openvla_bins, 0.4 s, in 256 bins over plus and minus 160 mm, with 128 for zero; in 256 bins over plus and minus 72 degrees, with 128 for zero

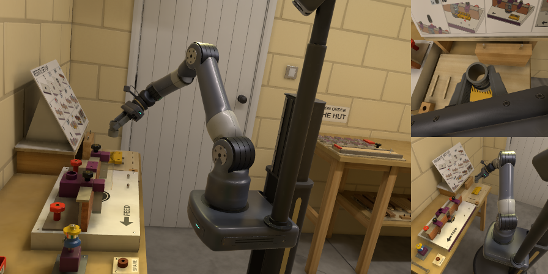R -371 -46 1501, -72 66 -24, -53 -29 79, 31. Base. Camera 542, 15 -95 -26

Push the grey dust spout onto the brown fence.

129 129 52 128 128 128 0 128 128 128
